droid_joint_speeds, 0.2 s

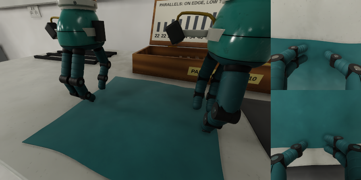R joints 102 42 -80 119 86 -83 99, 365 -22 29, 2 0 -100, 100 0 2, 32, tips 0 -25 146, 12 24 147, -12 24 146. L joints 130 72 -124 132 -86 55 77, 361 205 28, -1 0 -100, 100 0 -1, 33, tips 0 26 146, 12 -24 147, -12 -24 147. Torso joints 440. Base. Head 22 30. Camera 188 34 154, 80 32 -50, 37 -93 0

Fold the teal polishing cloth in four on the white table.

[-0.07, -0.04, -0.06, -0.03, -0.10, 0.04, 0.00, 0.75, 0.000, 0.000, 0.000, 0.000, 0.000, 0.000, 0.000, 0.000, 0.000, -0.11, -0.05, -0.02, -0.03, -0.11, -0.06, 0.05, 0.74, 0.000, 0.000, 0.000, 0.000, 0.000, 0.000, 0.000, 0.000, 0.000, 0.000, 0.000, 0.000, 0.00, 0.00, 0.00]
